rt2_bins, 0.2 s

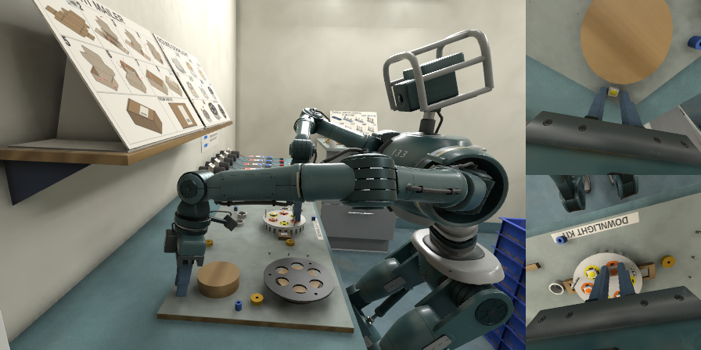R 387 24 59, 0 0 -100, 0 100 0, 17. L 639 355 32, 17 9 -98, -40 92 1, 26. Base. Camera 455 828 392, 5 -97 -25, -100 -6 3

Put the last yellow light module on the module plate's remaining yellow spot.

0 128 128 125 127 127 128 233 128 128 123 128 128 128 196 128 128 128
